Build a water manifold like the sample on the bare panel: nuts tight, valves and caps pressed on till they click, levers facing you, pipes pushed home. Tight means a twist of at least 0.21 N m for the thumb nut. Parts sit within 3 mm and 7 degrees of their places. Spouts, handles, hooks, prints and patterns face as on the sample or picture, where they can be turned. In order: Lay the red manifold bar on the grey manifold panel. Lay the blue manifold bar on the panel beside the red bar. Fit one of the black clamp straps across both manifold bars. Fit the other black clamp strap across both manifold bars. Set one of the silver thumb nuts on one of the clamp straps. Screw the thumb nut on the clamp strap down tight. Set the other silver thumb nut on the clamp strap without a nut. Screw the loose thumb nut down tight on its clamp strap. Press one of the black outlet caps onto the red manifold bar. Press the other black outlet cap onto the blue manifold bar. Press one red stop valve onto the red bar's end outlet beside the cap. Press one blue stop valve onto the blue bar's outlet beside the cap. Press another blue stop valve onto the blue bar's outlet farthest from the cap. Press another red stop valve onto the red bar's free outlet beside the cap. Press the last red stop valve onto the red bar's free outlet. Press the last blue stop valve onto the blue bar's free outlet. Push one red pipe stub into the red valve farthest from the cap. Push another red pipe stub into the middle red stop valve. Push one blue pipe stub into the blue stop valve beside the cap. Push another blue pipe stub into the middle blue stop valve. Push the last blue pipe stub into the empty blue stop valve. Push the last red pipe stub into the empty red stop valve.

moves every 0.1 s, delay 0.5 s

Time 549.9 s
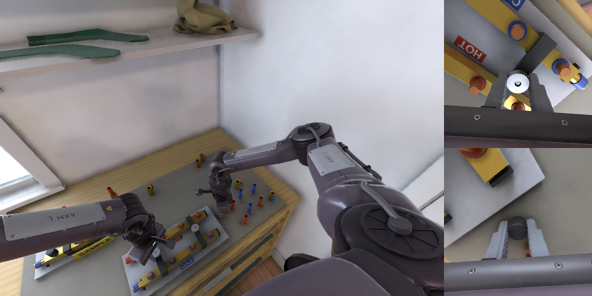C542 R497686352500600501493499600023e556573335 L441674308500600500458500409027e409552265

hold
R500497498 L500496498
R500492498 L499490497
R499481498 L492483494501497500500
R498467497500501500500 L481479487501491500500
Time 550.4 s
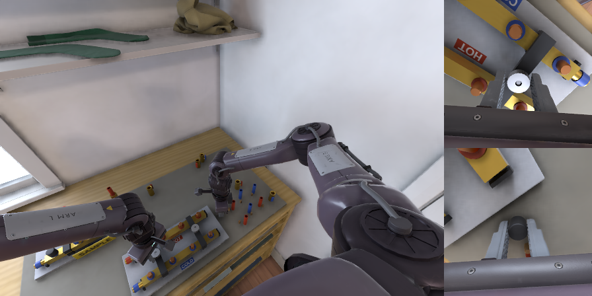C542 R498686352500600500493500600023e556573335 L442674308500600500456500410039e409552265

R488458493500503500500 L467483479500483500500
R474456485499506500500e487487505 L455492471500477500500
R461462479499509499500e472490507 L446498467500474500500e459506459
R452473475500512499500e460497506 L444500466500473500500e459514451
R448485473500513500500e455504503 L445503465500473500500e464522446
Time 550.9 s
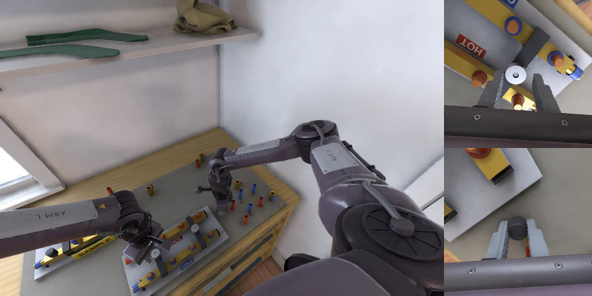C542 R497678352500600501494499600023e559570334 L437668305500600501462501408039e404546261

R448494473500513500500e450503500 L446506466500473500500e471522448
R455505475500512500500e450501497 L447511466499473500500e478522451
R464514480501510501500e458506494 L447515467500472500500e485518457
R477517487500506501500e472509494 L447517467500473500500
R491514494500503500500e485509495 L449516468500474500500
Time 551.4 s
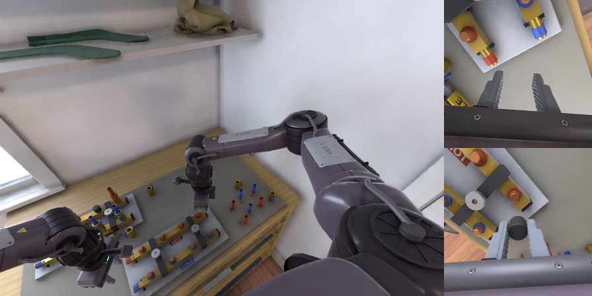C542 R476661342500600500512500599023e545567338 L410667289500600501509501400039e383550237

R499508499 L458512473500478501500
R502504500 L473508483500486501500
L487503492500493500500
L496500497500497500500
hold
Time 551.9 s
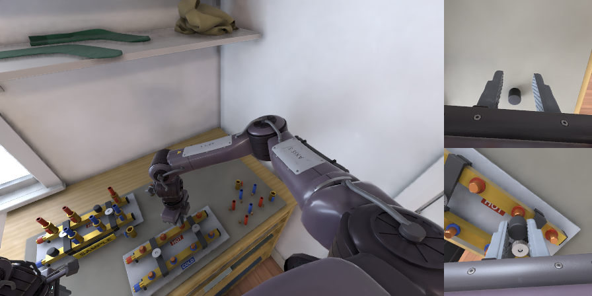C542 R459668333501600500528499596023e527570336 L377676270501600500562500421039e375558213

hold
hold
hold
R502499500 L502499500
L503499501
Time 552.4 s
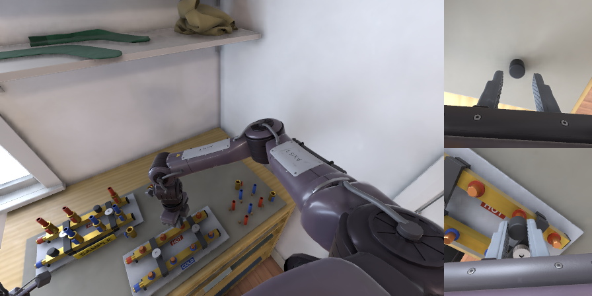C542 R459669333501600500528499596023e527571336 L371678267500600500569500428039e374560209

R502499501
R502499500
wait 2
L501502500
R502501500 L501506500
R502506500 L501514500500500501500
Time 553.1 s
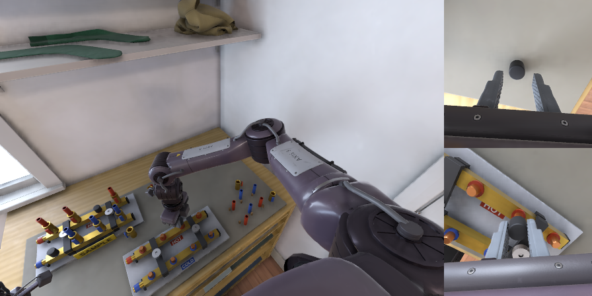C542 R459668333500600500528499596023e527571336 L372678267500600500569500428039e374560209

R502510500 L501519500
R501513500500500501500 L501516500
R501515500 L501508500500500500461
R501516499 L501503500e501507502
R501514499
R501514499
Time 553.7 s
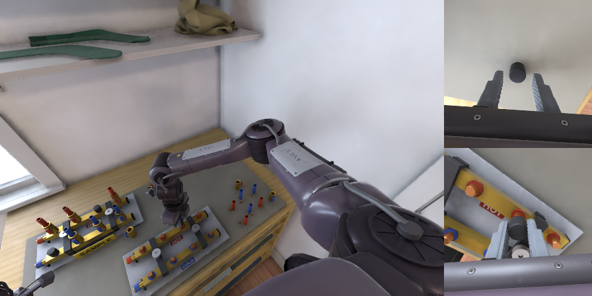C542 R459671334501600500528499596023e527572336 L371684267500600500569500428039e375563212

R501516500
hold
R501515499
R501511499
R501506499
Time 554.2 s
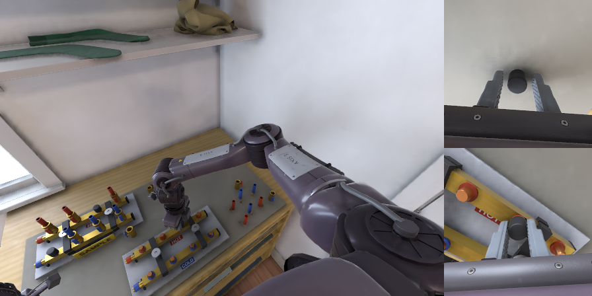C542 R458675335499600501528499596023e525574336 L371686268500600500569500428033e374565214

R501501499
R501496499e499494501
Re498495500
R501495499
hold
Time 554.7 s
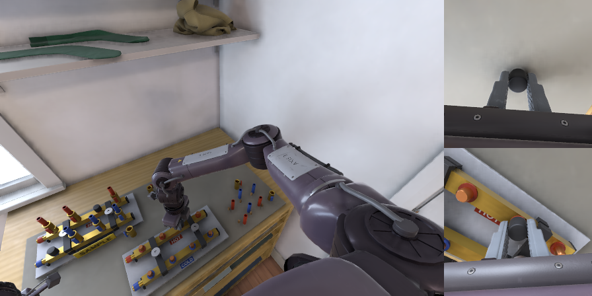C542 R458675335499600501528499596023e525575336 L371685269500600500569500428023e374565215

hold
R501497499
R501499499499500500511
hold
hold
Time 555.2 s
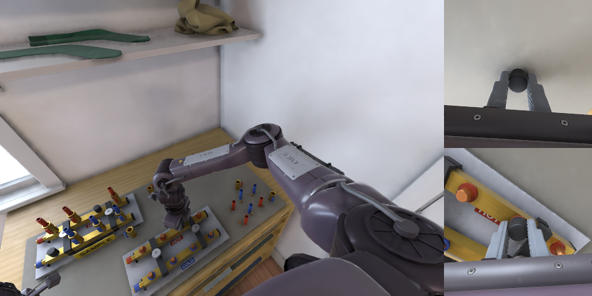C542 R459675333500600501528499596023e527574335 L371686268500600500569500428023e375565213

hold
L501500499
R502495500 L505495500500501500500
R504487502500499500500 L511488502
R513479510500496500500 L527474509500503500500
R525475520500494500505 L543461515500506500500
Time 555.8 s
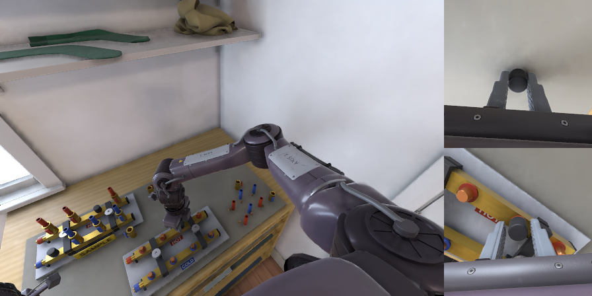C542 R459675334499600500528500596034e526574335 L371686268500600500569500428023e375565213

R537482532501491500500 L552455519500508501500
R544493538500489500500 L556457521500508500500
R547499541500488500500e531488503 L556468521499508500500
R546500541500487500500 L555481521499508500500
R545499540500487500500 L555492521500508500500
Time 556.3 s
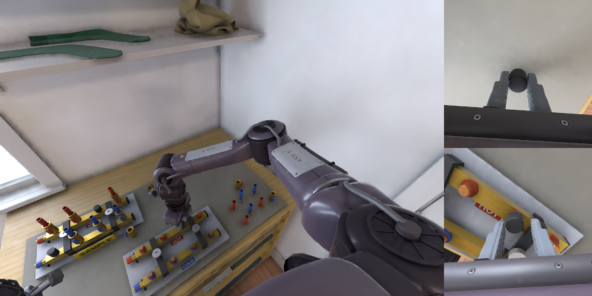C542 R463669337500600500524500597034e534569337 L380678271500600501567500425023e375560212

R545499539500488499500 L555498520500508499500
R545499539500488500500 L555500519500508499500e521505545
R545500539501488500500 L554502519500507500500
R545505538501488500500e508497499 L545509516500506500500
R541509536500489500500e499498500 L535516512501505500500
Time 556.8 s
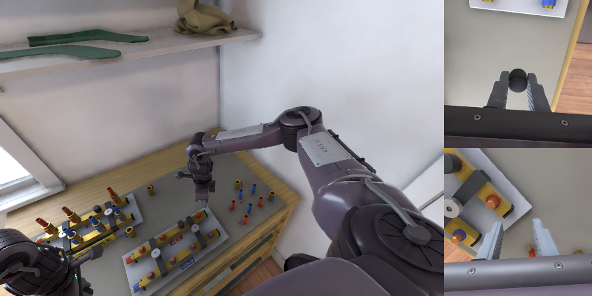C542 R486666358500600500502500600039e552563338 L409661282499600500554501416023e378557227

R529509526500492500500e495504501 L518517506501503500500
R515508513501495499500 L505513501
R505504504501497499500 L499506498
R501500499
R501499498
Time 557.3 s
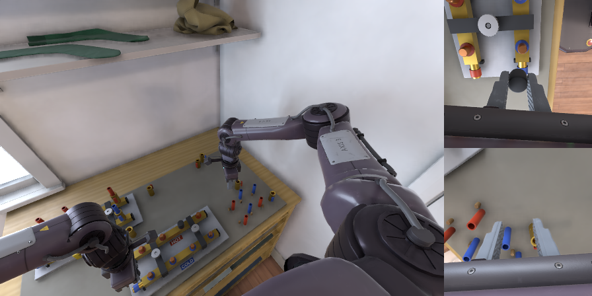C542 R513668381499600500477500597039e559561336 L438665292499600500542500409023e390561248

hold
hold
hold
R499499497
R498499497 L498500498
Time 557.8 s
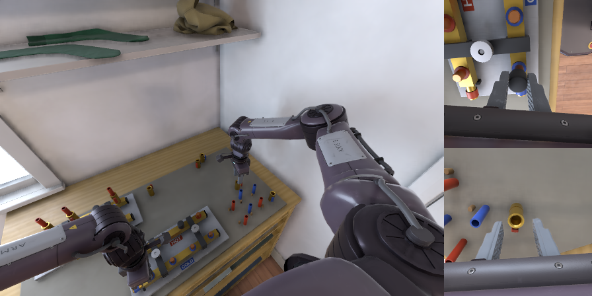C542 R518670386500600500472500596039e560562336 L440668293500600500541500409023e392563250

L498500498
hold
R500499498
hold
R500501498
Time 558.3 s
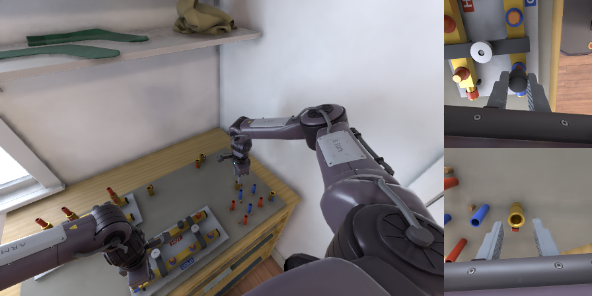C542 R518671385500600500472500596039e559562336 L440668293499600500541500409023e392563249

R500505498 L500500498
R500512497500499500500 L500502497
R500521497 L500507497500500499500
R500524498501499500500 L500511498
R500518499 L500514498
R500509499500500500460 L499516498
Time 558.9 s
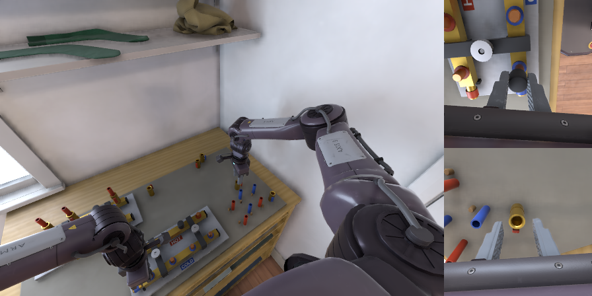C542 R518671385500600500472500596039e559563336 L440668293499600500541500409023e391563249

L499516498
L499514498
L498516498
R499501500 L498517498
L498517498
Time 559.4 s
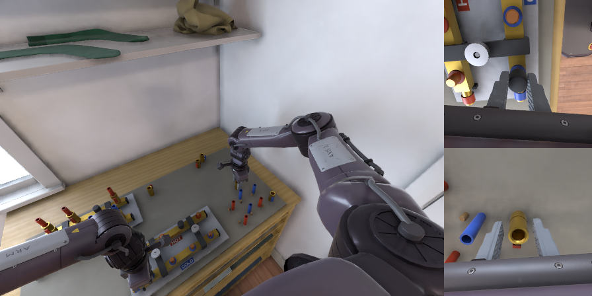C542 R518682385500600500471500596039e555568336 L440675292501600500541500409023e392567249

R499501500 L498514498
L498509498
L498504498
L498499498
L498496498
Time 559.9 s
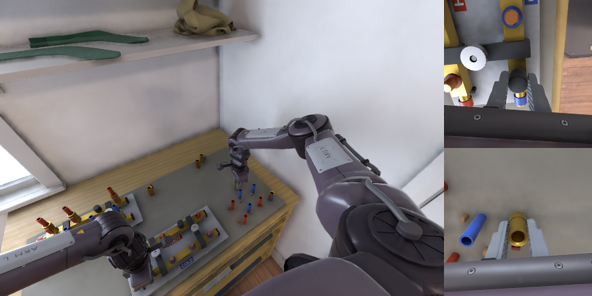C542 R517682386500600500471500596024e553569338 L440676294500600501540500409024e392568252

hold
hold
L498497498
L498499498500500501512
hold
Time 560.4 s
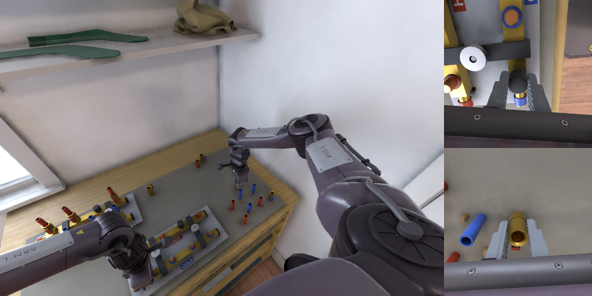C542 R518681385501600499471501596023e554568337 L440675293501600500541500409023e392567250

hold
hold
L499499499500500500500
hold
R498500499 L500499500
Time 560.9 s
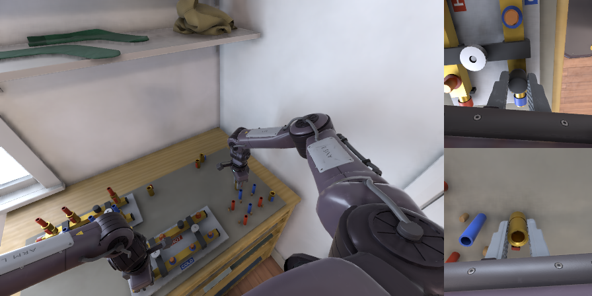C542 R518682385500600499471501596023e554568336 L440675293500600501540500409025e392568250

R496496497501502501500 L500494499
R491489492501505501500 L500487499500499500500
R481473480500514500500 L497476502500495500500
R469460467500522500500e507485501 L493468505500488500500
R462454460500527500500e502485502 L485473513500475500500
R459456458500529500500e496491502 L478485522500464500514
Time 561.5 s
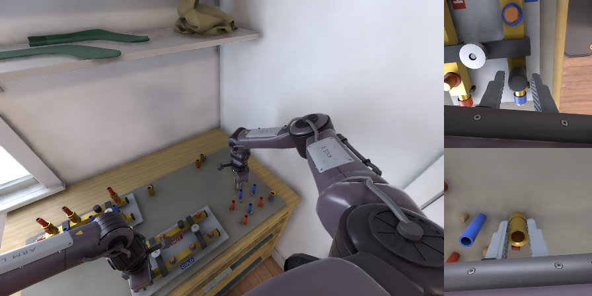C542 R517681384500600500472500596023e555568336 L440674292500600500540500409035e392567249

R458467458499530500500e488497503 L474494527500458500500
R458480458499530500500e480501504 L474499529500456500500
R458491458499531500500e474505504 L474503530500455500500
R460499459500530500500 L474505529500455500500
R466509464500525500500 L474509528501455501500
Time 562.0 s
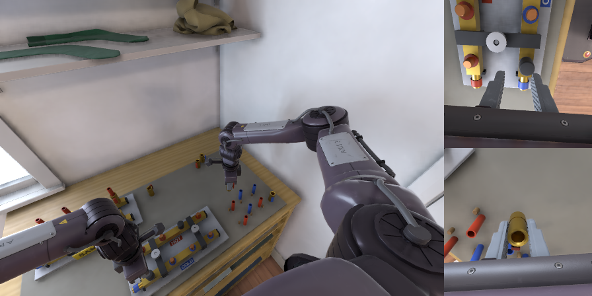C542 R502664371500600501508499600023e560562336 L435662298500600500565500424035e390562248

R473516472500519501500 L474513527501455501500
R486516484500511501500 L474514527501456500500
R496511494500504500500 L477513526500460500500
R500506498 L484509518500471501500
L491504509501484501500
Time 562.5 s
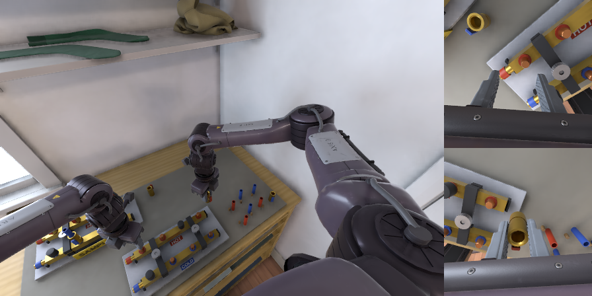C542 R480658349500600501560499580023e547565338 L421663315501600500600499499049e395568252

L496501502501493501500
hold
L499499498
hold
hold
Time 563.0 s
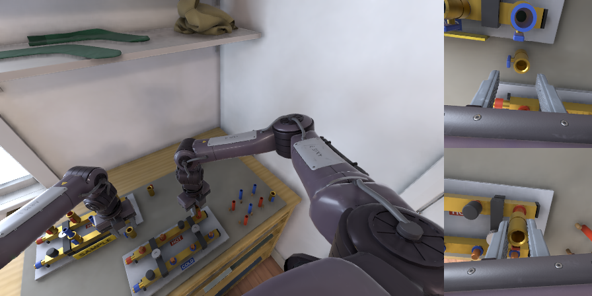C542 R474665343500600500570500571023e543569337 L410670328500600499577500564049e406574259

hold
L501499498
L501499497
R500498499500501500500 L502499497
L501499497
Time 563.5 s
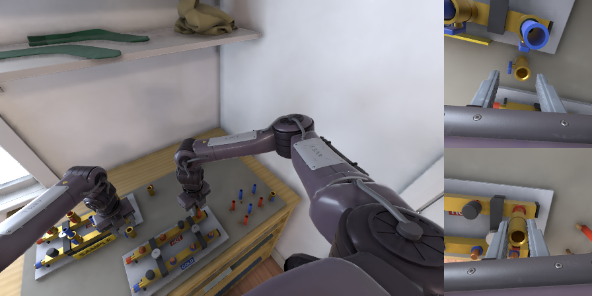C542 R474664343500600500570500571023e543569337 L409671329500600500575500567049e406574260

hold
hold
R501499499500499500500 L500503498500501500500
R501500499499498499500 L500509498500502500500
R501505499 L501519498
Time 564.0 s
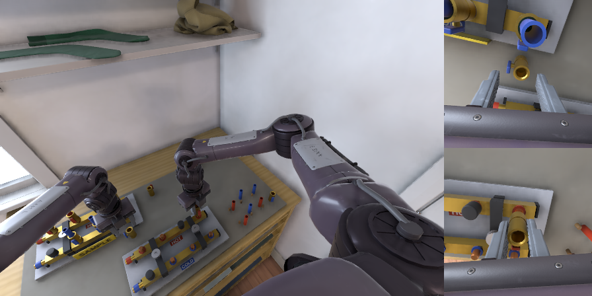C542 R474664343500600500571500570023e543569337 L409671328500600500575500566049e406574259

R500509499499499499500 L500525497500501500500
R500512499 L500521497
R500514499 L500512498501500500460
R500515498 L500505498501500500460
R500513498 L501501496500500500460
R501515498 L501499497
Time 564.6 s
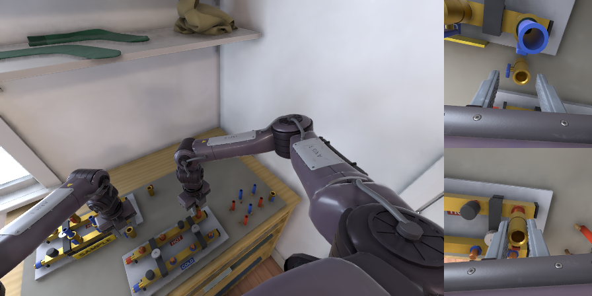C542 R475667344501600499569500572023e542570337 L409679329500600500576500565049e411578261

R501517498 L499500499500500500462
hold
hold
R501508498 L499500500
R501503498e498499500
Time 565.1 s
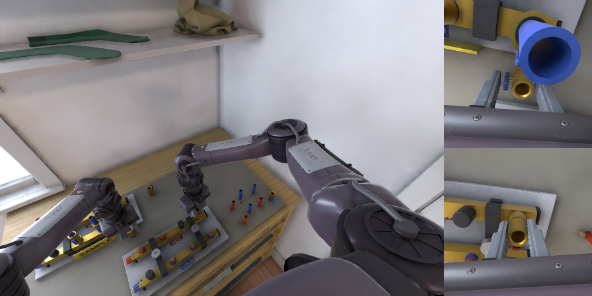C542 R474671345501600499569500572024e540572338 L409682329500600500576500565035e413580263

R501497498e497496501
R500493498
R500492498
hold
hold
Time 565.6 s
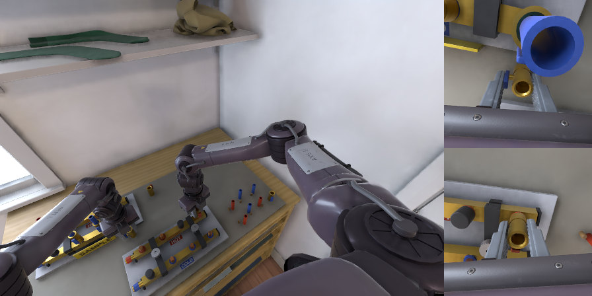C542 R474672345501600499569500573024e540572338 L409682329500600500576500564034e413580263

R500494498
R500496498
R500497498
R500499499500501499512
hold
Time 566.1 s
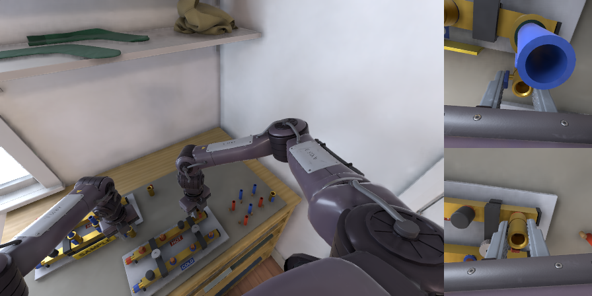C542 R475672343501600499569500572023e541571336 L409682328500600500576500564034e413580261

R500500499
hold
R501500498
hold
R501499498 L501499497
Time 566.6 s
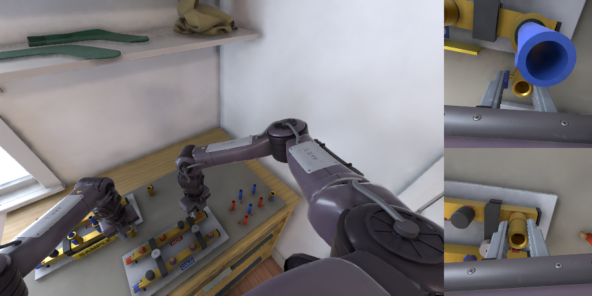C542 R474672344501600499569500573023e541572337 L409682329500600500576500565034e413580262

R500493498 L501493497
R500485499 L501484496
R503471499500497500500 L504468495500497500500
R507462500500491500500e506475505 L511455492500491499500
R517468503499479499500e511472504 L526453483500477499500
R526479506499466499500e515478502 L541457475500464500500
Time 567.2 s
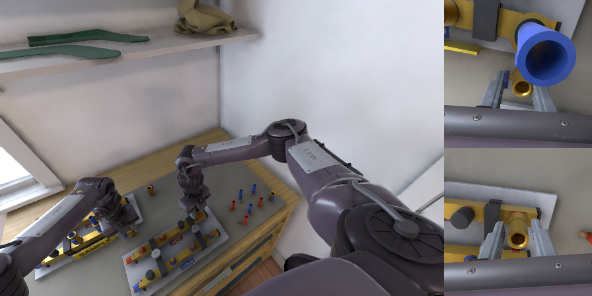C542 R475672344502600499570500572035e541571337 L409682329500600500576500564034e412579261

R530490507499460499500 L549471473500459500500
R532497508498459499514 L551487473499457500500e500507497
R532500509498458498500 L551496473499456499500e504503503
R531500510498458498500 L550499473499457499500e506500506
R531499508498458498500 L548503473500458500500e509499509
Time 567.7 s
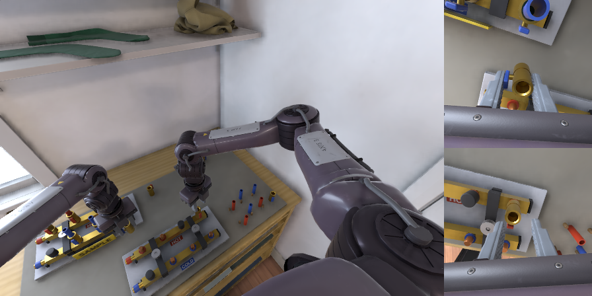C542 R482656346503600499543500590035e549560338 L420660322500600501551499586034e399573254

R532498508497455499500 L545510474500460500500e512498512
R535500509497453499500 L537516479500468499500e512497512
R536502510497452499500 L520516488500482499500e508494509
R535504510496452498500 L506512495e505495506
R534507509496452498500 Le502498502
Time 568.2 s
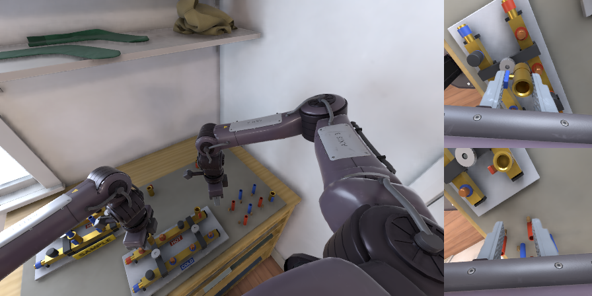C542 R499655351506600498466504594049e560555336 L447657308499600501472499596034e399575254

R534510509495452499500 L498501499500499500500
R535511509495452499500 L499499499
R536511510495452499500e513506494
R535511510495452499500e512508494
R536511509494452498500e511508494 Le501499501
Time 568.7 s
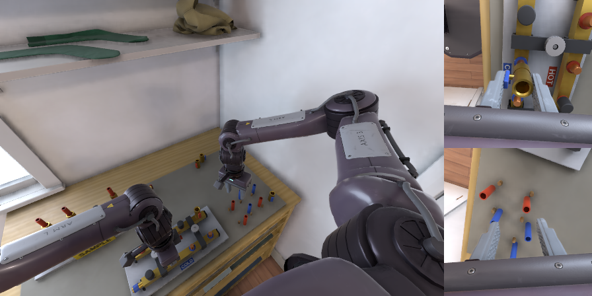C542 R516657356510600498408509538049e570552333 L457664302500600500445500583034e402572258

R535511509494452498500e510508493
R534511509493452499500e508507495
R534511509493453499500e507506495
R530509508494459499500e506506496
R521505505496472499500
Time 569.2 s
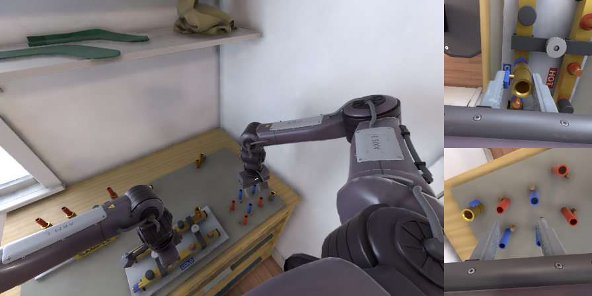C542 R536663362513599498414510450049e579554328 L457664302500600500444500583034e403572258

R511502503498484499500
hold
R500499498500499500500
hold
R500498498500500500500
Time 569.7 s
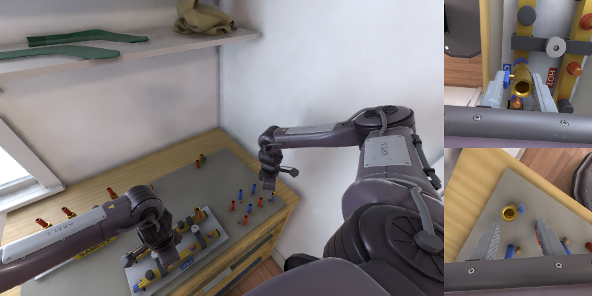C542 R554669367517599498480502402049e584557325 L457664302500600500444500583034e402572258

hold
R500499499
L499499499
hold
hold
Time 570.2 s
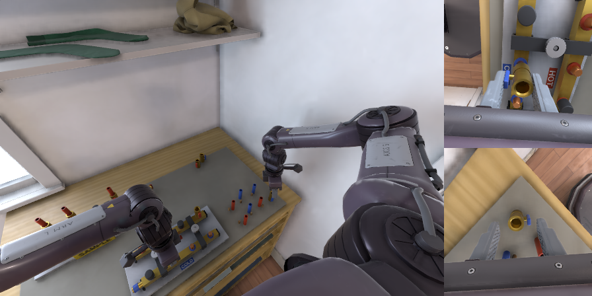C542 R556670368517598498489500401049e584557325 L457664302500600500444500583034e402572258

hold
R499503497500501500500 L501499498499501501500e505495505
R499509497500502500500 L501501499499503502500e509492509
R500519497 L502505499499503502500
R500525498 L501510499e509499507
R499520498 L500513499
R499512498500500500460 L499515499500500500500
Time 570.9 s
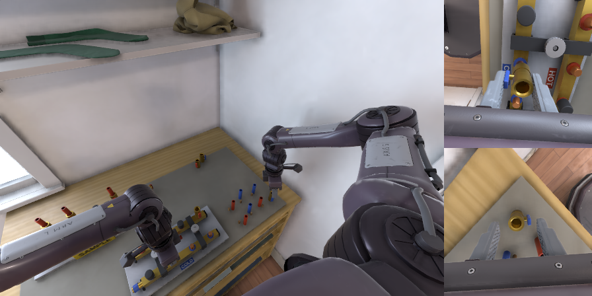C542 R556671368517598498488500401049e584557325 L457664302499600499445500583034e403572259

R500505498501500500460 L500516498
R500501499501500500460 L500514498
L500516499
R500500501 L500518499
R500500501499500500464 L500519499
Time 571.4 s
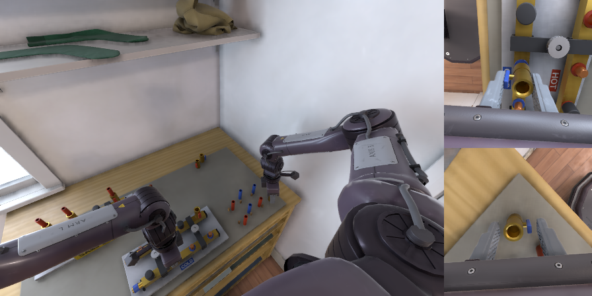C542 R555681367517598498487500401049e579561328 L457669302497600498447500585034e406572261

L500518499
R499500501 L500514499
L500509499
L500503499
L501499499
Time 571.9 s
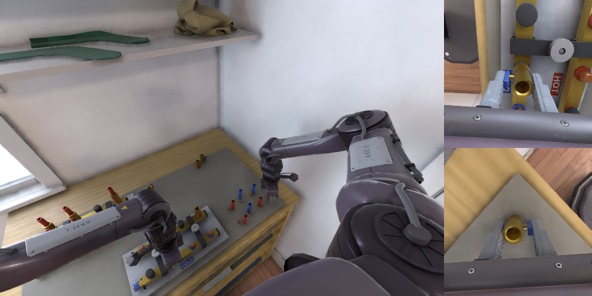C542 R555682368517599498487501401035e578562330 L457671304498600498447501585034e407573263

L501498500
hold
L501498500501500501500
hold
hold
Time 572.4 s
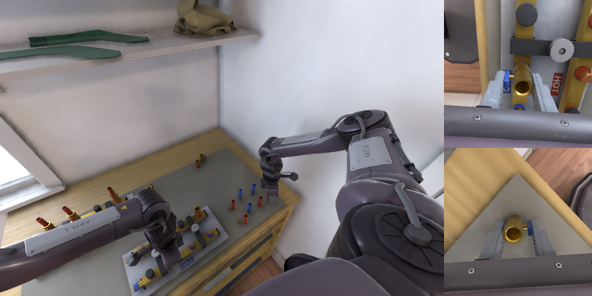C542 R556682368518598497487499401034e579561329 L457671303498600498447501585034e407573262

L501497500
L501496500
L501495500
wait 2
R500493499 L501497500
R499485499 L501499500501500501511
R497470497
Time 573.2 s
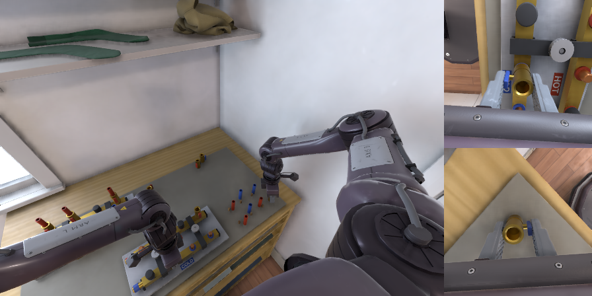C542 R556682367518598497487500401034e579561328 L457671302498600498447501585034e407573261

R491457493500498500500
R476453483500493500500 L500500498
R462457472500488500500
R452470466500485500500
R447485464500484500500 L498498498
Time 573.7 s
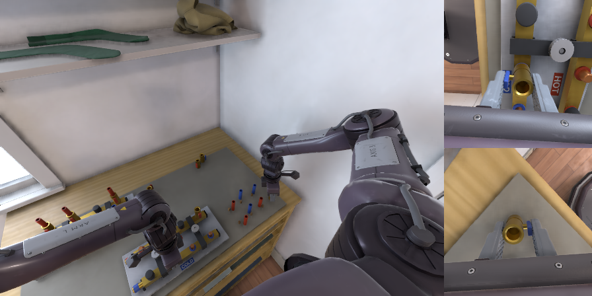C542 R555675367517599498487500401034e583559326 L457671302498600498447501585040e407573261

R446495463499484500500 L499493499
R448499463499484500500e463498520 L500484499e499487503
R448499463500484501500e457498520 L499468498e497470505
R448499463500484500500e452500519 L496456493e493454503
R448499462500483500500e442497517 L485455477e481448491
